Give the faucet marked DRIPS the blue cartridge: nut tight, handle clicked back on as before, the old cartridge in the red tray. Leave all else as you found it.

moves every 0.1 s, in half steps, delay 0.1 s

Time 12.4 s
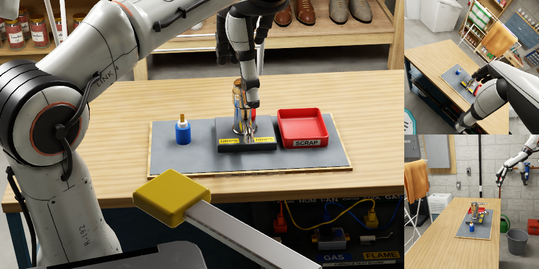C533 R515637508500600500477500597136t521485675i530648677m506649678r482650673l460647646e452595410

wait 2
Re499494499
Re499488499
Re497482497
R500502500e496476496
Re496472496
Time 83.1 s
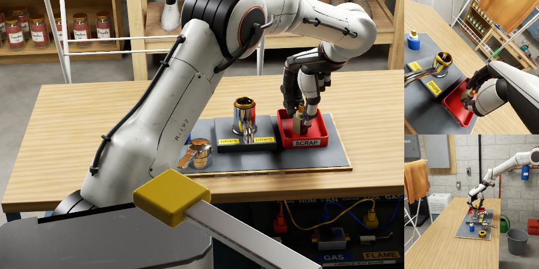C533 R554698576500600500468500595029t522540677i534592678m509589677r486561580l469559572e508595472

R500496497t500495500i500505500m500507500r500499502l500499502
R500486497t500489500i500511500m500512500r500500505
R499468499t500486500i500515500m500516501r500498505l501497507
R496442499t500490500m500512501r500497509l501499504
R494422497500504500500l501498507
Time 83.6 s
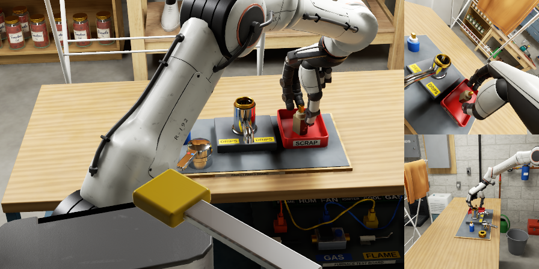C533 R554692576501600500468500595059t521526677i534607678m509606678r486558586l469557578e506593471

R484418496500514500500r500499507l501499506
R469430495500526500500r500500503
R449452496500540500500r500500502
R438474493499550499500r500500501l500500501
R440490493499548499500
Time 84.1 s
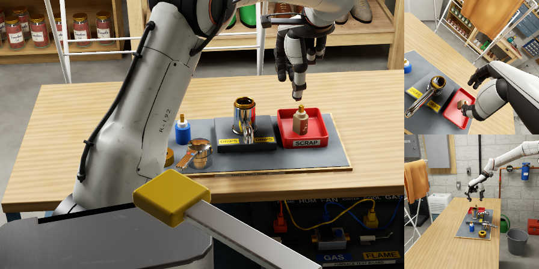C533 R546677575500600500492500600063t521524677i534608678m509608678r486557593l470556584e497583464

R448496494499544499500
R453500494499540499500
R455500496500536500500
R457498495500532500500
R463498495499530499500
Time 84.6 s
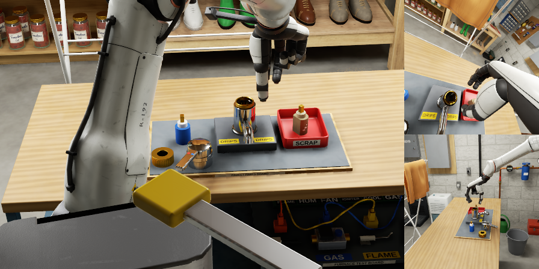C533 R532676574500600500534500594063t521524677i534609678m509608678r486557593l469555584e482573456

R463498495499530499500
R462500497499532499500
R462500497499534499500
R460500495499534499500
R460498495499532499500
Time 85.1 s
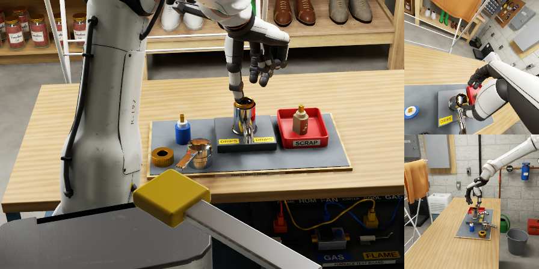C533 R522677573500600500561500580063t521524677i534609678m509608678r486557593l469555584e475570454

R453498497499540499500
R443500496499550499500
R435500493499556499500
R428500492499562499500
R426500493497564500500
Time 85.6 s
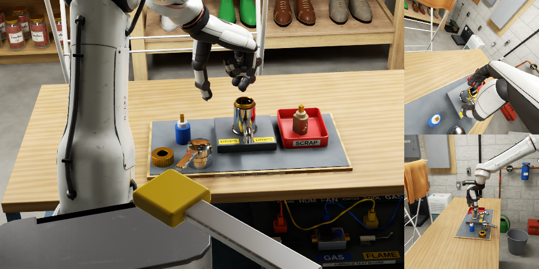C533 R508676572501600501588499548063t521524677i534609678m509608678r486557593l469555584e469571456

R426502493497564500500
R429504493499560501500
R438506493497552503500
R452516496496540502500
R469534495496526502500
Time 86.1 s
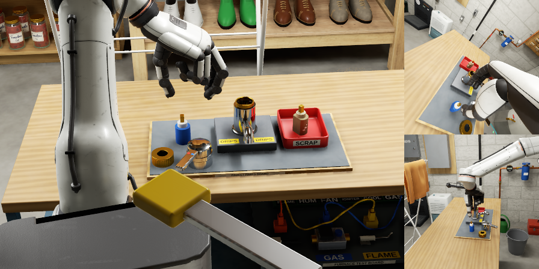C533 R489678571501600501600499493063t521524677i534609678m509608678r486557594l469555584e460578470

R481546493497516503500
R493538496
R499522499
hold
hold
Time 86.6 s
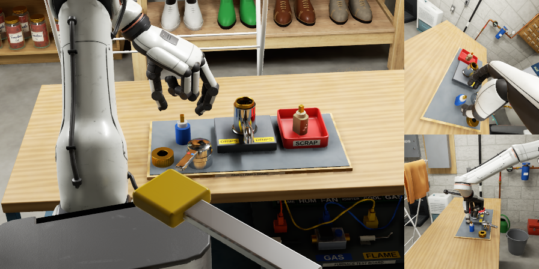C533 R487686570500600499599500486063t521524677i534609678m509608678r486557594l469555584e459582475

R500498497
R500498497500502500500
hold
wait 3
R501500499
hold
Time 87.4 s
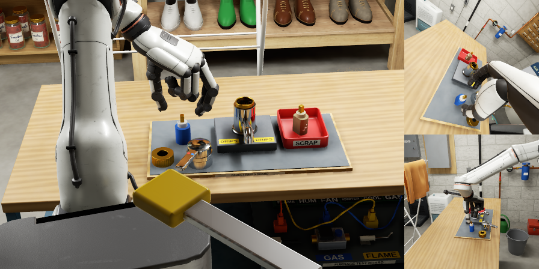C533 R487686570500600499599500485063t521524677i534609678m509608678r486557594l469555584e459582475

hold
R501498499
hold
Rt500502500i500498500m500498500
R499506499t500505500i500495500m500495500
R499514499t500505500i500495500m500495500
R499528501t500505500i500495500m500495500
R499540501t500504500i500495500m500495500
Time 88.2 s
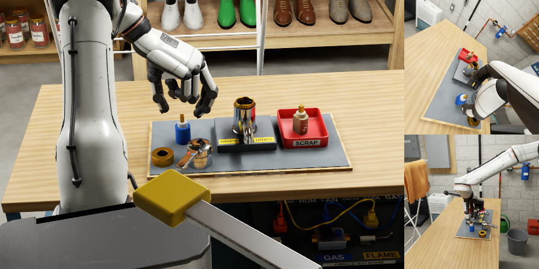C533 R487688570500600499599500485054t521528677i534604678m509604678r486557594l469555584e459583476

R500546500500502500500t500504500i500495500m500495500
R500540497t500504500i500495500m500495500
R500528497t500504500i500495500m500495500
R500518497t500505500i500495500m500495500
R500508500t500505500i500495500m500495500
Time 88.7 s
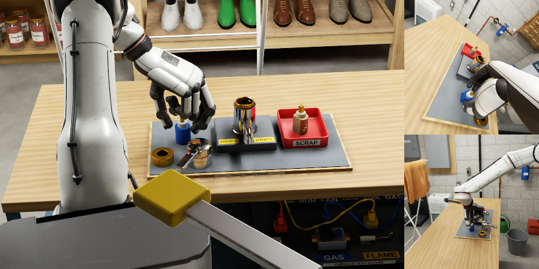C533 R486699571500600499599499484039t522535677i534596678m509595678r486557594l469555584e459586480

Rt500505500i500495500m500495500
Rt500505500i500495500m500495500
Rt499505500i500495500m500494500
R500498497t499500500i500495500m500500499
Rt500512497i499495498m500494497r500500499l501500499
